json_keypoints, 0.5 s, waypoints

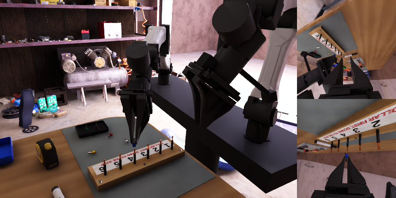R 452 256 87, 45 71 -54, -83 55 3, 9. L 341 368 167, 57 -14 -81, 21 98 -2, 22. Camera 621 687 382, -40 -84 -38, -90 43 1
{"right": {"points": [398.2, 170.8, 152.5, 464.3, 247.9, 86.9, 440.3, 263.7, 87.7]}, "left": {"points": [272.2, 384.6, 263.6, 345.3, 388.2, 166.1, 336.3, 346.9, 167.1]}}

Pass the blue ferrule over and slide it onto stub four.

{"right": {"points": [398.5, 171.6, 148.1, 464.1, 249.2, 82.8, 441.1, 264.6, 83.8]}}
